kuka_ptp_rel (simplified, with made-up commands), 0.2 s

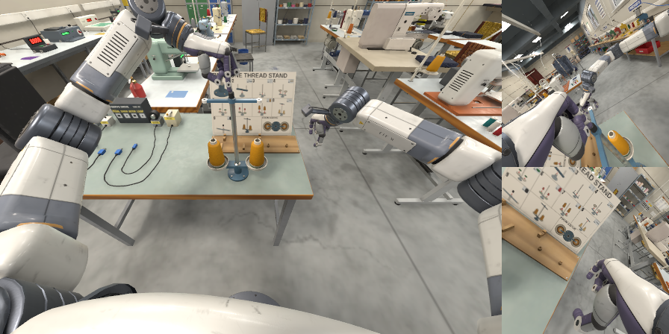R joints 84 36 -82 85 -120 66 -135, 681 -152 141, 0 0 -100, 99 15 0, 41, tips 15 8 117, 15 86 118, 6 44 74, -9 41 66, -22 39 59. L joints 87 40 -55 75 122 -83 -39, 579 139 362, -4 -35 -94, -14 93 -34, 0, tips 21 -44 80, 18 -46 124, 6 -44 75, -10 -40 66, -22 -39 60. Torso joints 605. Camera 127 12 555, 66 10 -74, 15 -99 0

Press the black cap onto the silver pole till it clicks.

R: PTP_REL {A1 -0.01, A2 0.03, A3 0.00, A4 0.07, A5 -0.03, A6 0.01, A7 0.04}
R: GRIP(41.9)
L: PTP_REL {A1 -0.02, A2 0.05, A3 0.01, A4 0.09, A5 0.01, A6 0.03, A7 0.02}
